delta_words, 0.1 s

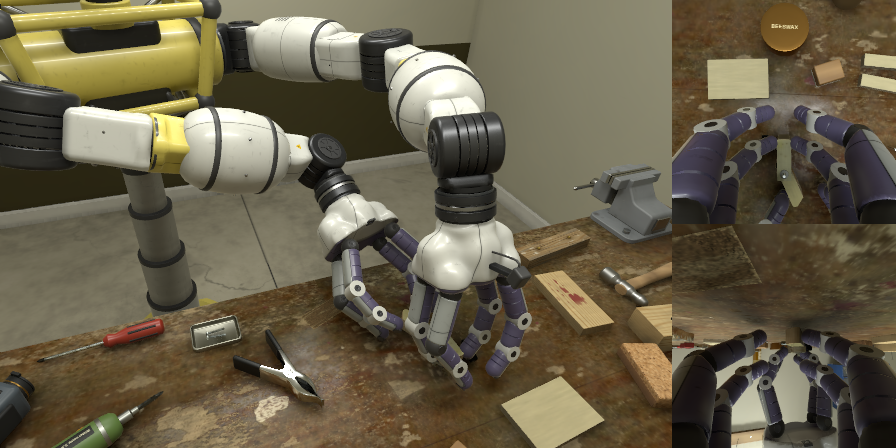R 142 578 537, 48 50 -72, 84 0 55, 56, tips 29 -40 234, 29 41 235, -29 40 235, -29 -41 235. L 228 570 438, 13 94 -32, -92 0 -39, 30, tips 29 28 234, 29 -28 234, -29 -23 234, -29 23 234. Camera 1534, 2 58 81, 100 -4 0

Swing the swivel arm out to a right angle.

R left 15 near 10 tipaway 0 close 1t500500500i500500500m500500500r500500500 L right 0 tipaway 0 open 1t500500500i500499500m500511496r500488496
